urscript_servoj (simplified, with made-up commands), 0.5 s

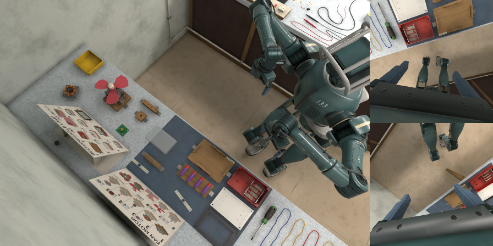R joints 138 42 -100 114 -48 97 -108, 320 -147 363, 0 0 -100, 0 100 0, 110. L joints 123 36 -95 104 119 -98 68, 396 129 329, 0 0 -100, 0 -100 0, 110. Torso joints 367. Base. Camera 874 354 1422, -14 -37 -92, -94 35 0
right: servoj([2.4165, 0.7397, -1.7377, 1.9982, -0.8372, 1.6943, -1.8907])
right: rq_move(0)
left: servoj([2.1489, 0.6363, -1.6530, 1.8066, 2.0851, -1.7151, 1.1895])
left: rq_move(0)
set_torso([0.367])
set_base([0.000, 0.000, 0.0000])

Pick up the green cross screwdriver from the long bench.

left: servoj([2.1491, 0.6365, -1.6530, 1.8063, 2.0855, -1.7159, 1.1893])
set_base([0.066, 0.037, 0.3131])
